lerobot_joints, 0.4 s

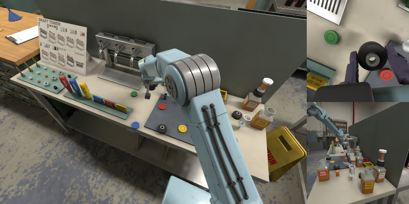R joints -49 46 -4 80 -11 37 1, 528 486 913, 29 23 -93, 61 -80 0, 45. Torso joints 489. Base. Camera 10 216 1472, 59 26 -77, 41 -91 0
{"j1.pos": -49.5, "j2.pos": 46.5, "j3.pos": -4.2, "j4.pos": 79.9, "j5.pos": -10.7, "j6.pos": 37.4, "j7.pos": 1.1, "grip.pos": 63, "t1.pos": 488.9, "forward.pos": 0.0, "left.pos": 0.0, "turn_left.pos": 0.0}

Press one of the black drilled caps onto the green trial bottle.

{"j1.pos": -42.4, "j2.pos": 45.1, "j3.pos": -1.4, "j4.pos": 68.6, "j5.pos": -13.6, "j6.pos": 51.9, "j7.pos": -11.1, "grip.pos": 45, "t1.pos": 488.8, "forward.pos": 0.0, "left.pos": -0.3, "turn_left.pos": 0.0}
